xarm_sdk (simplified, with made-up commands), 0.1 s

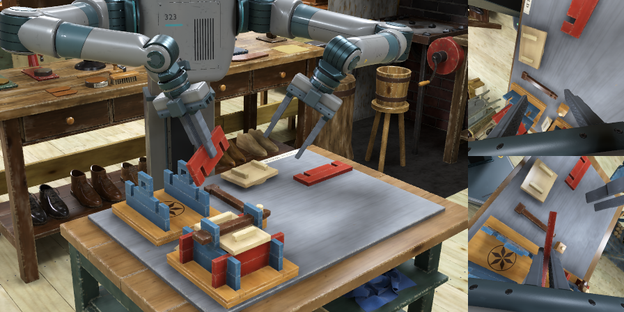R 629 -51 181, 6 39 -92, 60 72 35, 11. L 593 148 174, -11 -48 -87, 49 73 -47, 83. Base. Camera 1963 -328 740, -89 23 -38, 24 97 1
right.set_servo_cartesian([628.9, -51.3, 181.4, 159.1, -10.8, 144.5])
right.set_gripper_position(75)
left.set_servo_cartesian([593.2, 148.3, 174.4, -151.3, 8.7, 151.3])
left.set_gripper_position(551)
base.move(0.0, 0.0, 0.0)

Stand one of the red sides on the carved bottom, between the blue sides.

right.set_servo_cartesian([647.3, -96.9, 174.4, 177.6, -6.4, 124.0])
right.set_gripper_position(0)
left.set_servo_cartesian([543.0, 206.5, 137.5, -167.1, 8.4, 133.3])
base.move(0.2, 0.1, 0.0)
